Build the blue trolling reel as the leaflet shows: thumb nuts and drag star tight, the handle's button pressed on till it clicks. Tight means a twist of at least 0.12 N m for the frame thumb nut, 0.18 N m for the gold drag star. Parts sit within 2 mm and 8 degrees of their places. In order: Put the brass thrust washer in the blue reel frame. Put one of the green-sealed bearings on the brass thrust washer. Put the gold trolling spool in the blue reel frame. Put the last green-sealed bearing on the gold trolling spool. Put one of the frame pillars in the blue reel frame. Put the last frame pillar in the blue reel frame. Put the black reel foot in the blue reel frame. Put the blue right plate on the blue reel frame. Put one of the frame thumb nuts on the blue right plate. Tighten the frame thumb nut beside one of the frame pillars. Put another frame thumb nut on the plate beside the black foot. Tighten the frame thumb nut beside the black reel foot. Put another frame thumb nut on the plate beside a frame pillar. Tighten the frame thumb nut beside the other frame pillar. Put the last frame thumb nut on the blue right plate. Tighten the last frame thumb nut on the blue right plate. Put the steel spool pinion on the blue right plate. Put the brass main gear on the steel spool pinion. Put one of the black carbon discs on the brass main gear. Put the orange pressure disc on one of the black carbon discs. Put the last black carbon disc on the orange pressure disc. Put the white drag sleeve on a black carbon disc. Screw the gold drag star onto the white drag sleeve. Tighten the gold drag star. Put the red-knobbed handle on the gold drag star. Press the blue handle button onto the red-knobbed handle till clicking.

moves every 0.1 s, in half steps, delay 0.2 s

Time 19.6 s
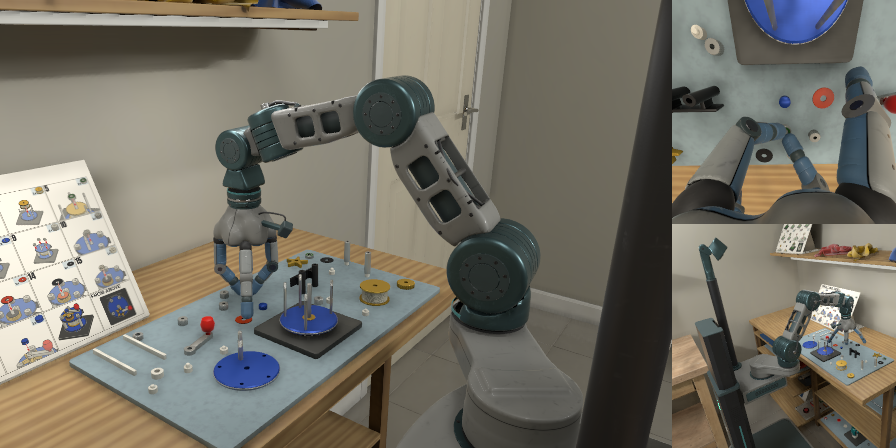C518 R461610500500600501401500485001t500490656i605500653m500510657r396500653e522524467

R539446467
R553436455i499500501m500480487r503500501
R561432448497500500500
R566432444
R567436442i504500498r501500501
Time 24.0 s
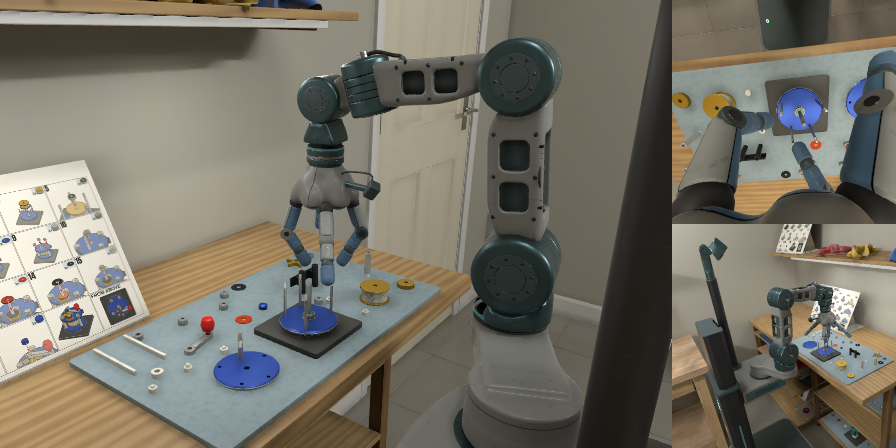C518 R498588483500600500400500495049t500466658i624500638m500534658r376500638e561510450

R570526571500528500500
R568528567500526500500
R559530561501524498500
R542536544501518498500
R524540525503510500500
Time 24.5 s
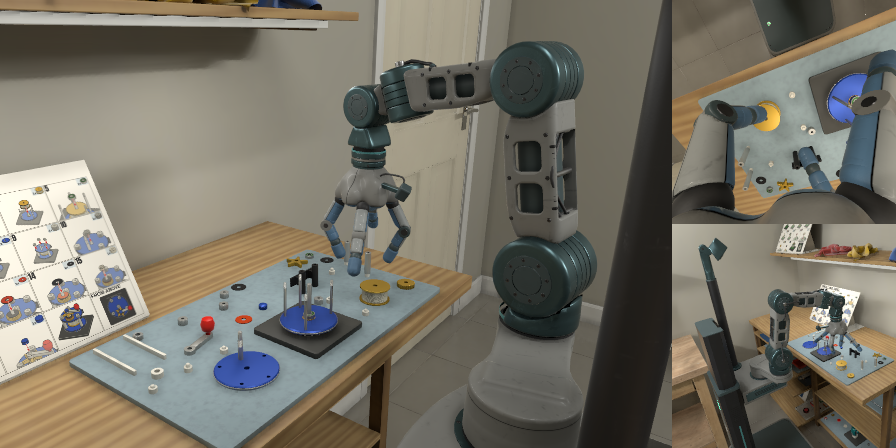C518 R516593501500600499402500520068t500457658i625500638m500543658r376500638e567511453

R508536509
R502524501
R501512498500500500500
hold
R500500500
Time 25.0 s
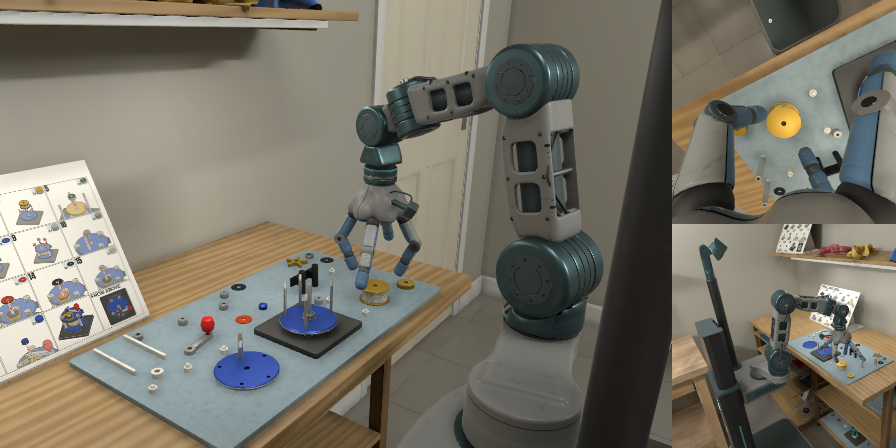C518 R521602506500600500404500527068t500457658i625500638m500543658r376500638e566512456

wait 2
R500518500
R500534500
R499536502
R500526500
hold
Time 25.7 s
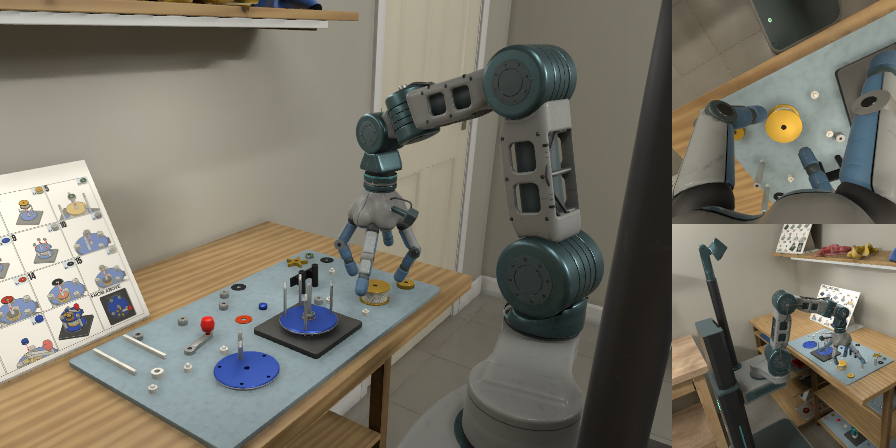C518 R521605506500600500404500527068t500457657i625500638m500543658r376500638e565512457

R500504500
hold
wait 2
Rt500505500m500494500
hold
Rt500505500
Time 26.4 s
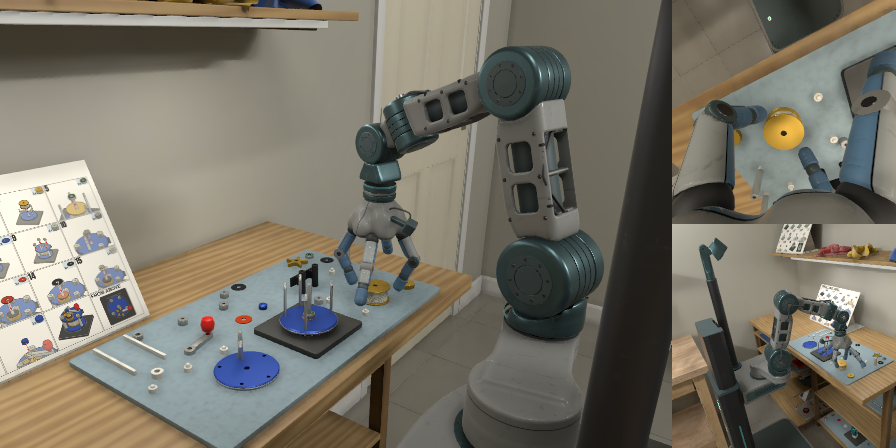C518 R521609506500600500404500527068t500457658i625500638m500543658r376500638e564513458

Rt500505500m500494500
Rt500505500m500494500
Rt500505500
Rt500505500m500494500
Rt500501500m500498499
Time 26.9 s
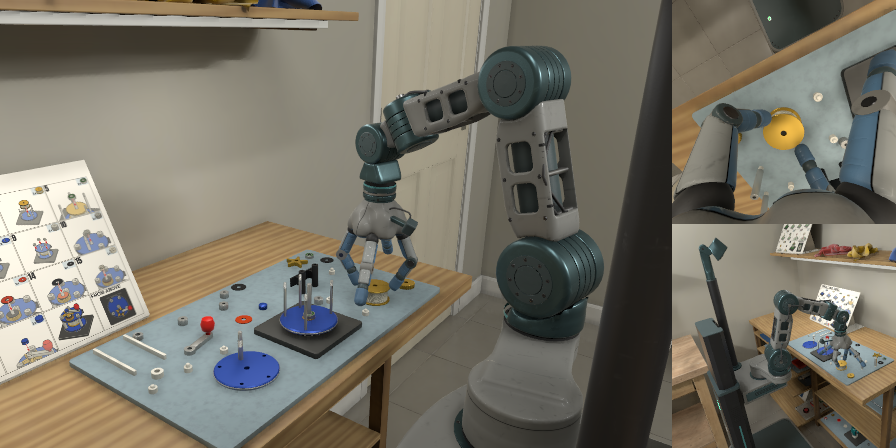C518 R521609506500600500404500527050t500465657i625500638m500534658r376500638e564513458

Rt500505498i498500502m500491497r502500502
Ri496500503r503500503
Rt500506498i496500504m500491497r504500504
Ri495500504m500493498r506500505
Rt500503499i493500505m500493498r507500505
Rt500504499i494500505m500492497r506500505
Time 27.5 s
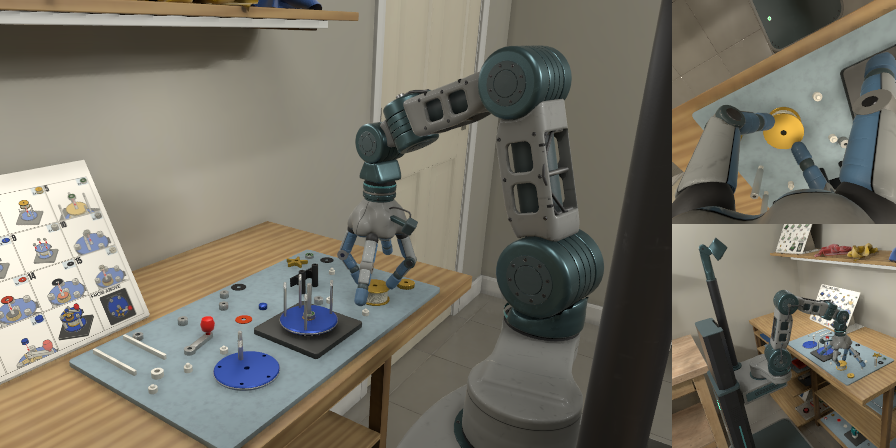C518 R521609506500600500404500527038t500471656i621500640m500528656r378500640e564512458

Ri493500505m500491497r507500505
Rt500505498i493500505m500490496r507500505
R503498500t500506498m500488496r505500503
R503492500t500507498i494500504m500487495r505500503
R500486500t500508497i494500504m500486494r506500503
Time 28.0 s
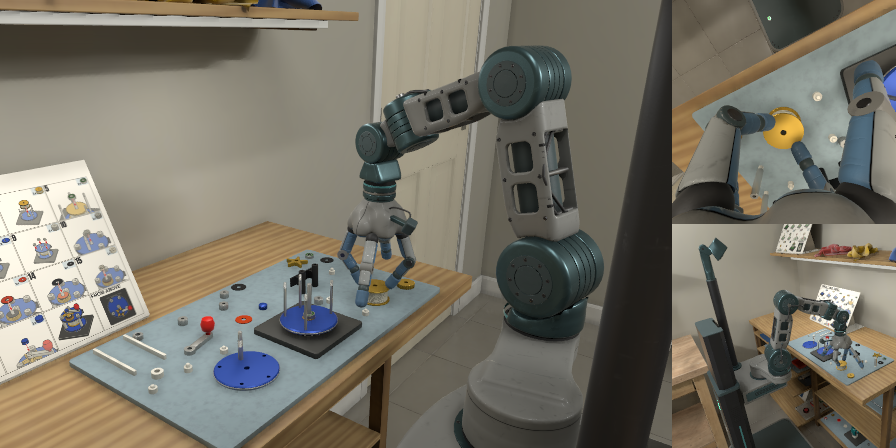C518 R521609506500600500404500527037t500471656i613500647m500527656r388500648e564512458

R497480500t500509496i494500504m500485493r506500504
R496474499t500510496i495500503m500484493r506500504
R496466495500502500500t500511496m500483492r506500503
R488456486500504500500
R478444476500508500500i497500501r503500501
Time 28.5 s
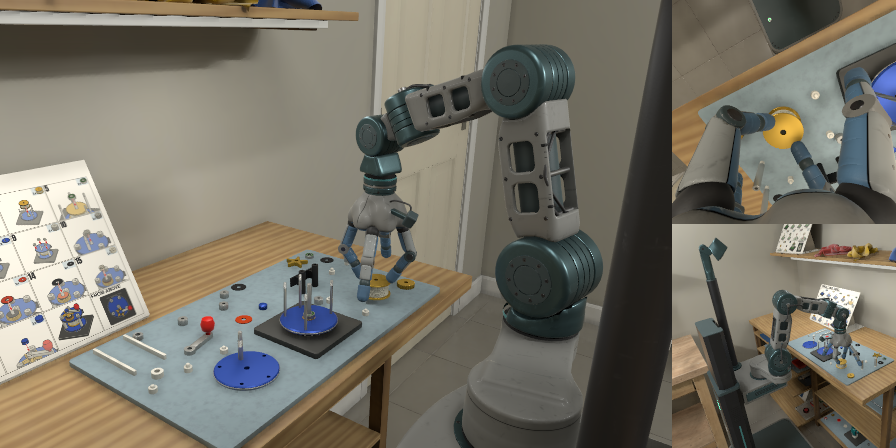C518 R521605506500600500404500527037t500471656i604500653m500527656r396500653e565512457

R463432466500510500500r503500501
R456426455500514500500i497500502
R447434447500516500500t500511495i496500502r502500501
R441444439500518500500
R434460434498520499500i499500500
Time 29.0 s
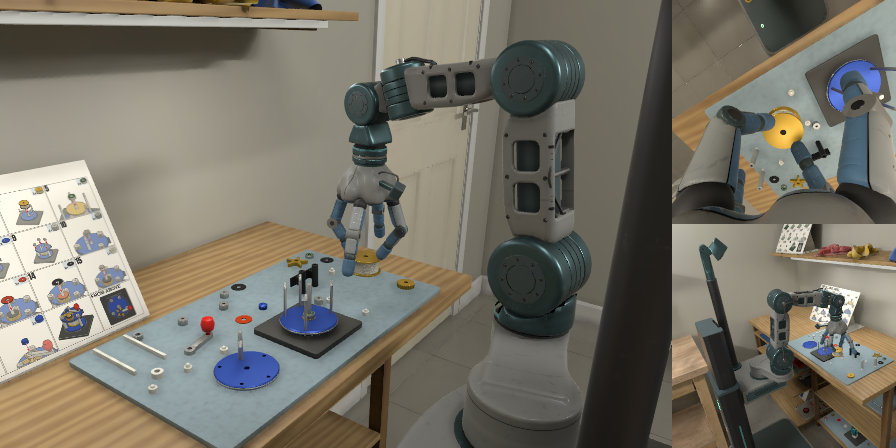C518 R514589499500600500406500534037t500471656i601500654m500527656r402500655e567510451

R434472432498522499500i499500500
R432482433499522502500
R439492438499518502500
R456512455497512500500
R475528474498508499500
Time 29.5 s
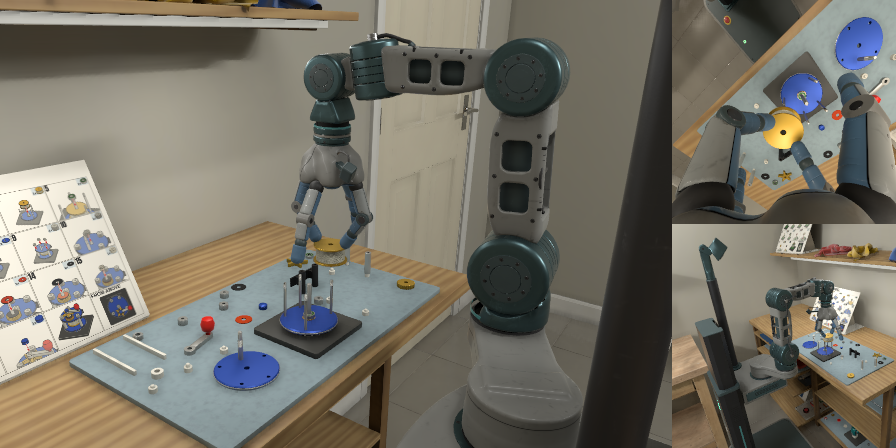C518 R496579480500600501415499553037t500471656i597500656m500527656r402500656e560510449

R490530490
R498524496
R500512500
hold
hold
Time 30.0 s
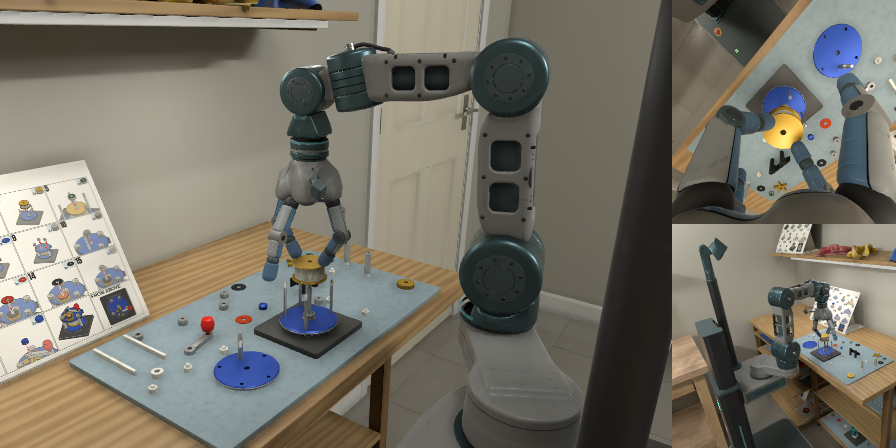C518 R491585475501600500418500557037t500471656i597500656m500527656r402500656e557510449

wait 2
R500502500
R500506500500500503500
R500508500
R500508500
R500508500
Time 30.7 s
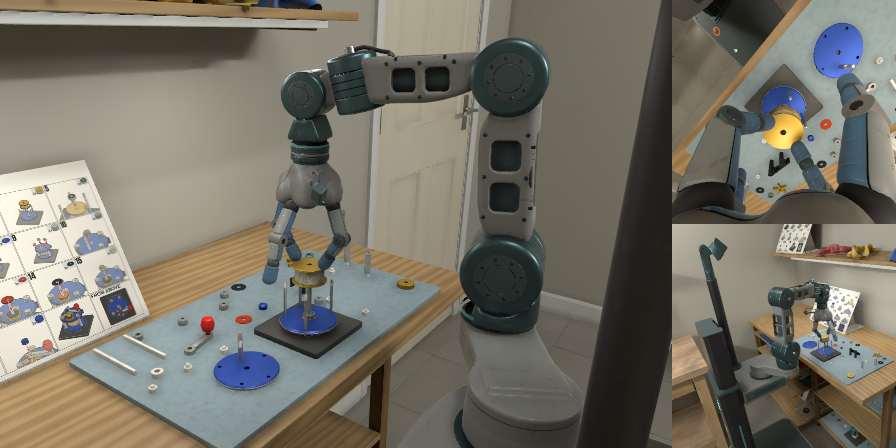C518 R491586475500600500418500557037t500471656i597500656m500527656r402500656e558510449

R500506500
hold
hold
hold
R500500500
hold
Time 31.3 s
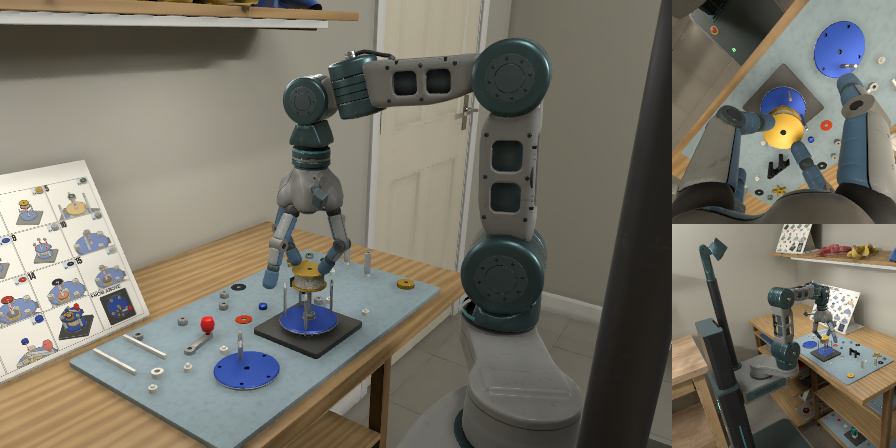C518 R491587475499600500418499557037t500471656i597500656m500527656r402500656e558510449

hold
R500506500
R500516500
R500524500
R500528500
R500532500
R500534500
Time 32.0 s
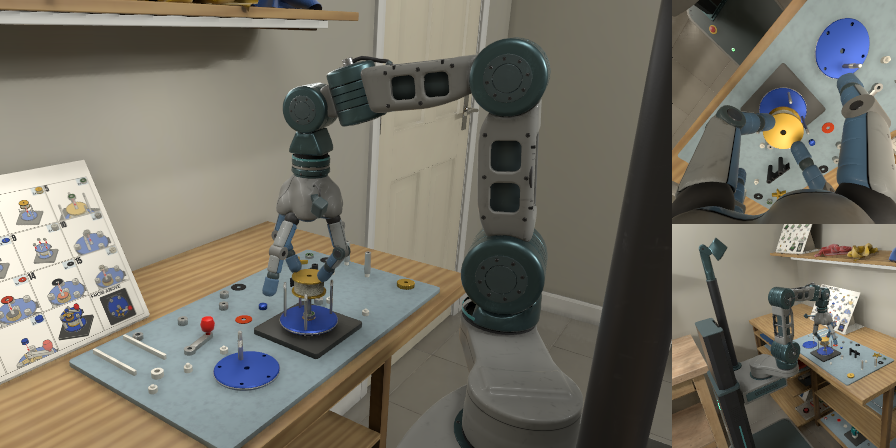C518 R491591475499600500418499557037t500471656i597500656m500527656r402500656e557510450

R500530500
R500524500
R500518500
R500512500
Rt500507498i507500497m500489495r493500497
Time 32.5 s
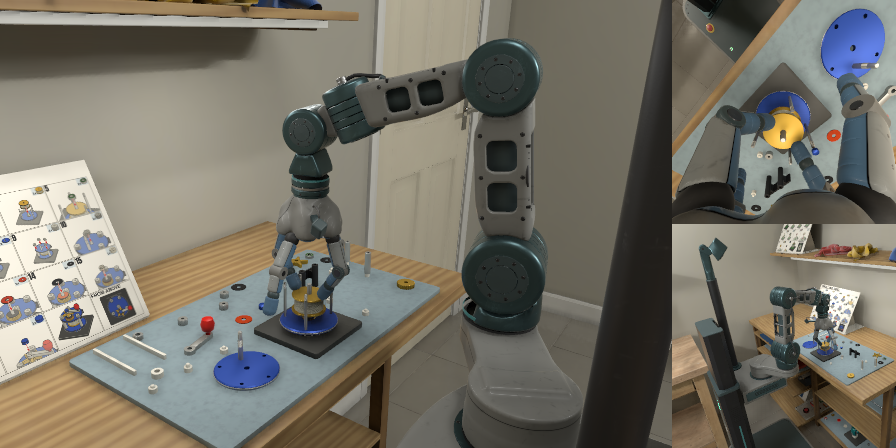C518 R491599475499600500418499557037t500471656i597500656m500527656r402500656e555510450

Rt500499500i515500492m500500499r482500490
R500500500t500494501i522500486m500508501r480500487
Rt500493501i518500487m500509501r484500489
Ri513500490m500509502r489500491
Rt500498501i508500493m500504501r492500493
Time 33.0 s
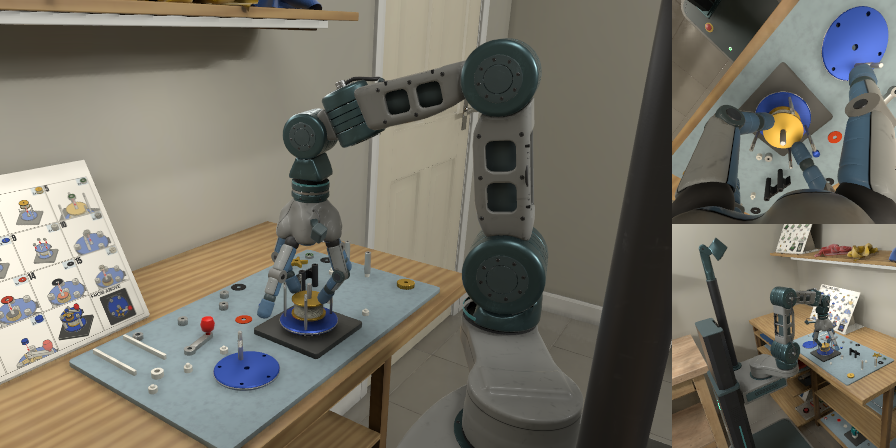C518 R491600475499600500418499557043t500468657i613500647m500530656r386500646e555510451

hold
hold
R502478501
R501456506500502500500t500506500m500494500
R501442523500504500500t500503499m500497499e508502506
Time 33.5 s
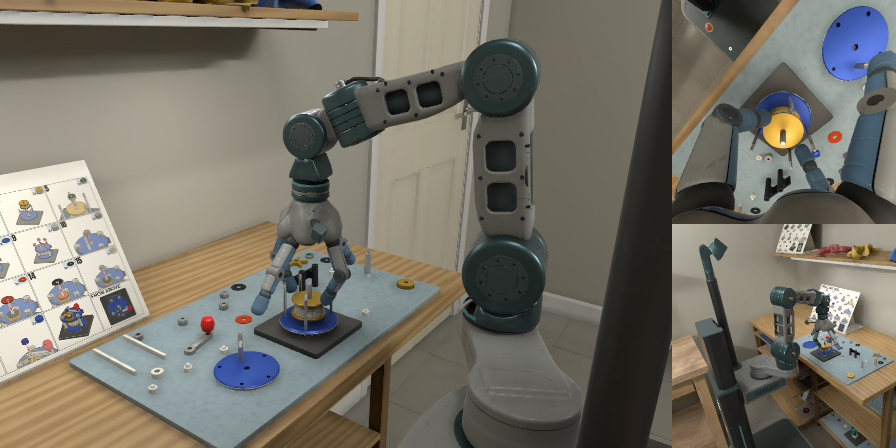C518 R491599475499600500418499557052t500464658i624500638m500536657r376500638e555510450

R499442546500506497500t500510496i498500502m500485495r502500502
R498462573498510499500t500505500i501500500m500495500r499500500
R494488592500514500500t500503501
R496508604500516500500t500500502m500501502r499500499
R498516605500516500500t500501500m500499500
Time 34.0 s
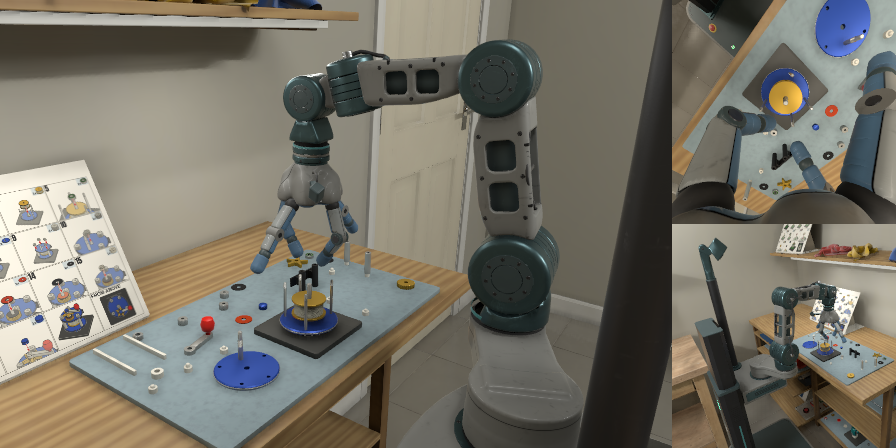C518 R490588487499600500421500562034t500473656i624500638m500526656r376500638e555511453

R499520603503514500500t500511495i497500503m500484493r503500503
R497522602503514500500t500503500i499500500m500498500r500500501
R494520602502516501500t500506498i498500502m500492497r502500502
R494520602502516501500t500496503i501500499m500506504r499500499
R496522604503516500500t500503499i499500500m500496499r501500500
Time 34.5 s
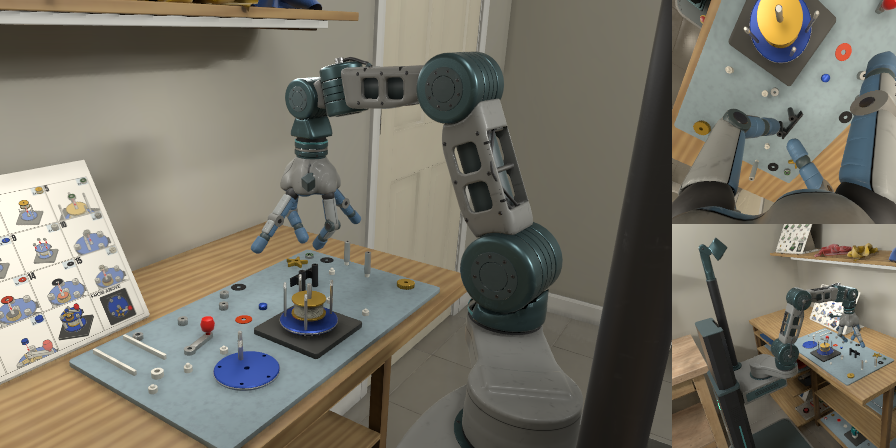C518 R490592514500600499431500572022t500478655i623500639m500519654r377500639e544515465

R497522602503514500500t500497502i501500499m500505503r499500499
R496522604502514501500t500498501r499500499
R496520604502516501500
R495522598503516500500
R495524588503512500500
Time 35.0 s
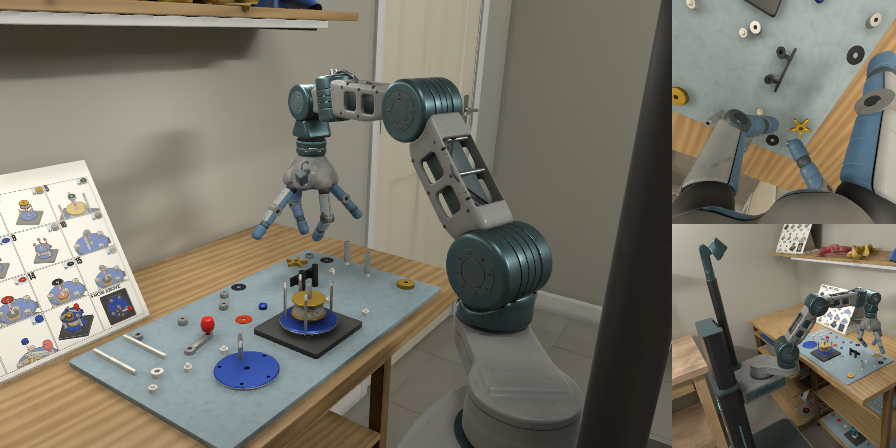C518 R489597543500600499443501582028t500476657i624500638m500523657r376500638e531529486

R497532562502508501500
R497540535502506501500
R497534515
R496524505e502510501
R499514502e504506501
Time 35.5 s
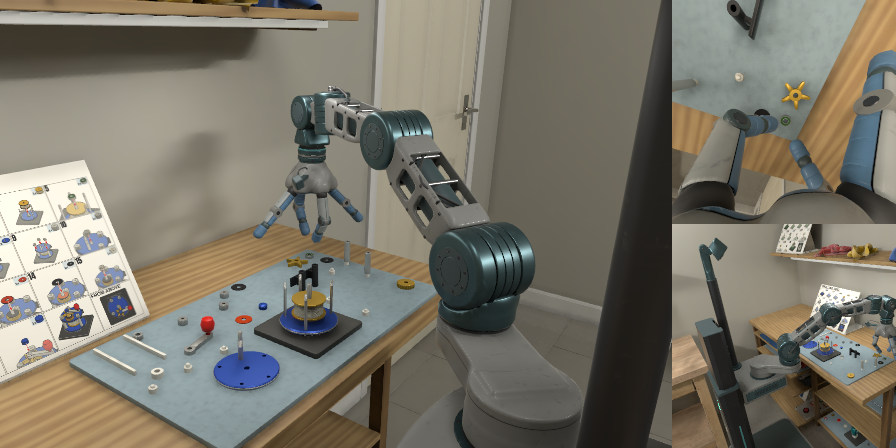C518 R488605557500600499449501586029t500476657i624500638m500524658r376500638e526540496

hold
hold
hold
hold
R500516500
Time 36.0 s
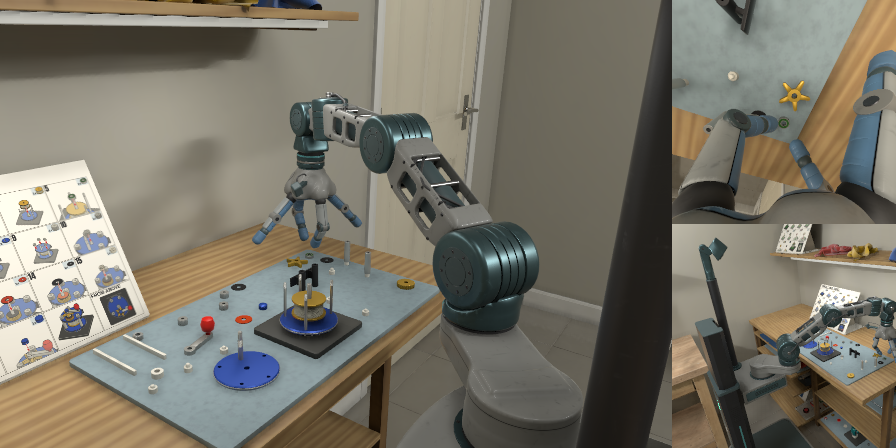C518 R488607557500600500449500586029t500476657i624500638m500524658r376500638e526542496

R498534499
R498536499
R498526499
R500512500
R501506498
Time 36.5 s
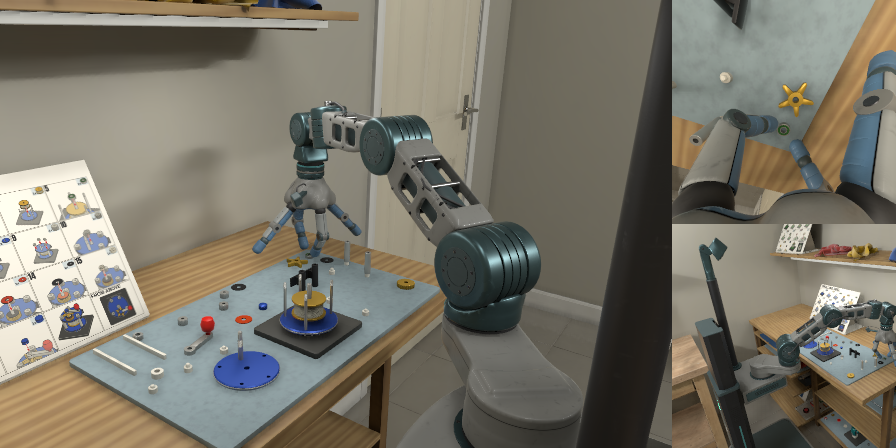C518 R488613557500600500449500586029t500476657i624500638m500524658r376500638e526543496

hold
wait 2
Rt500505500m500495500
hold
Rt500505500m500495500
Rt500505500m500495500
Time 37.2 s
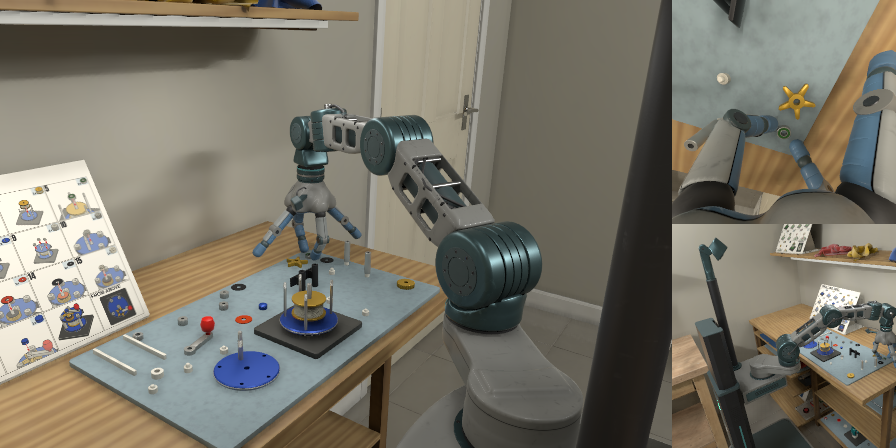C518 R488614557500600500449500586025t500478658i624500638m500522658r376500638e526543496

Rt500505500m500495500
Rt500505500m500495500
Rt500505500m500494500
Rt500501500m500494500
Rt500504497i499500501m500492496r501500501
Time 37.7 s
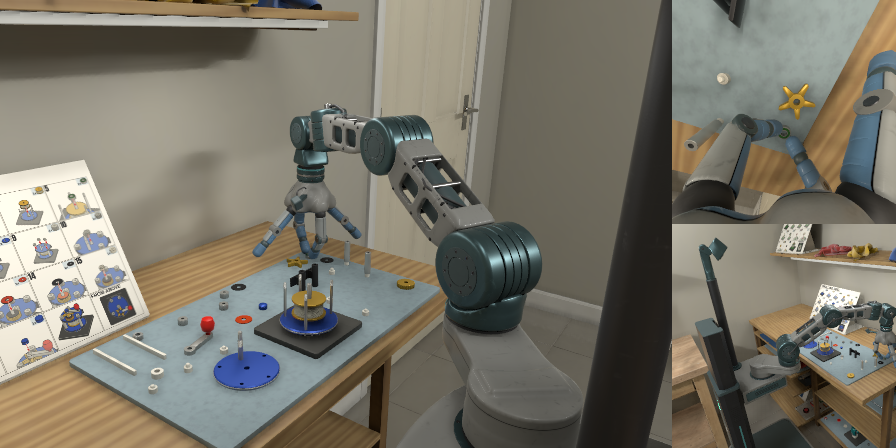C518 R488614557500600500449500586012t500485658i624500638m500516658r376500638e526543496

Rt500504497i496500504m500492495r505500504
Rt500507497i495500505m500491495r506500505
Rt500506499i495500504m500493497r507500506
Rt500506498i496500503m500492496r506500505
Rt500506497i497500503m500491495r506500505
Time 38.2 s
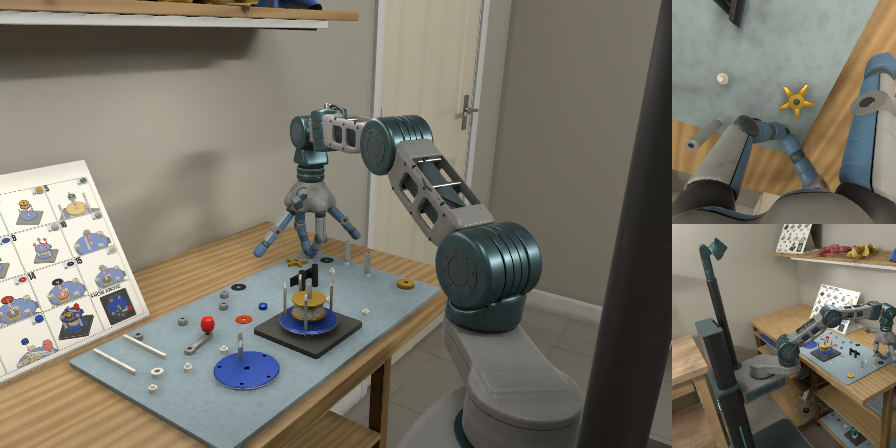C518 R488614557500600500449500586001t500489656i621500641m500509655r380500641e526543496

R499502502t500507496i493500505m500489494r507500505
R499500502t500508496i493500505m500488493r506500504
R499496502i495500504m500487493
R499490502t500509495i494500504m500486492r505500503
R500484500t500510494i495500503m500485491r506500503
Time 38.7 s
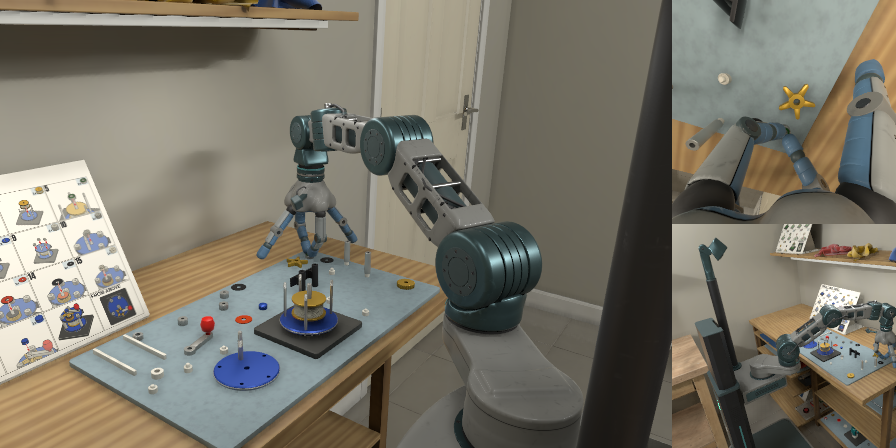C518 R488614557500600500449500586001t500490656i613500647m500510656r389500648e526543496

R500480497t500511494i497500502m500484490r506500504
R500472493i496500502m500482489r507500504
R502462484t500512493i495500503m500481488r506500503
R501452461
R503444438i495500503r504500502
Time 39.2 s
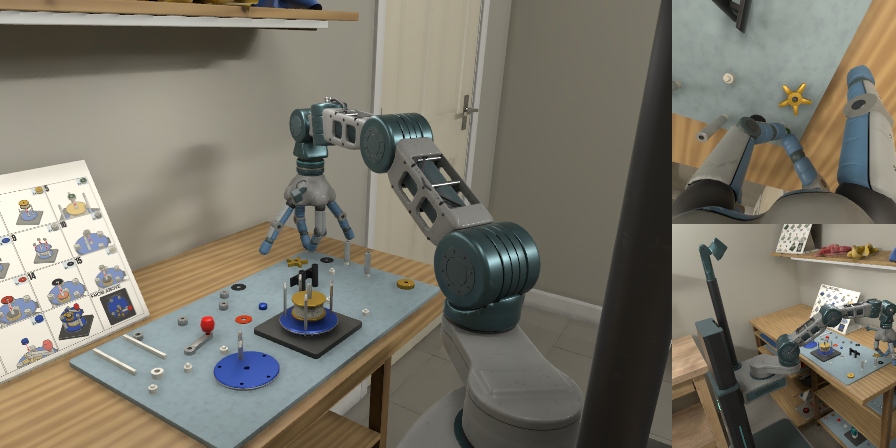C518 R488610557500600500449500586001t500490656i608500651m500510656r396500653e526541496

R504444416
R504450404e541440434
R502462395
R504472389498500499500
R506478388
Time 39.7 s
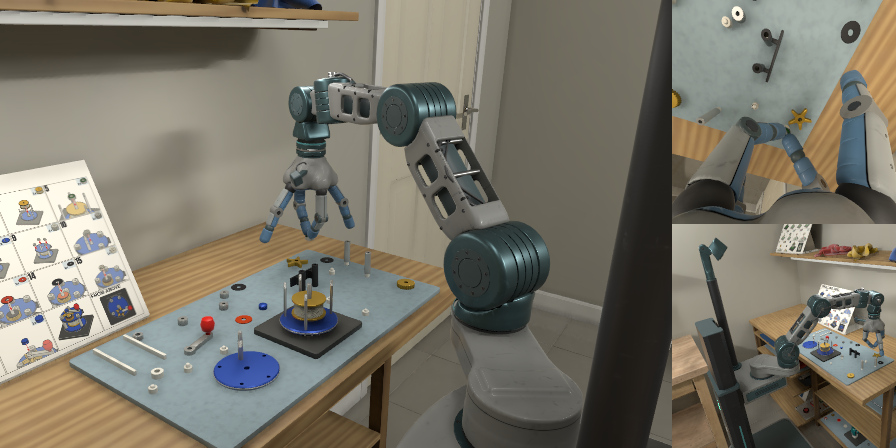C518 R488596540499600501449499586001t500490656i601500655m500510656r402500656e533527483

R504480386
R504480389
R503480388
R503480388
R503480388
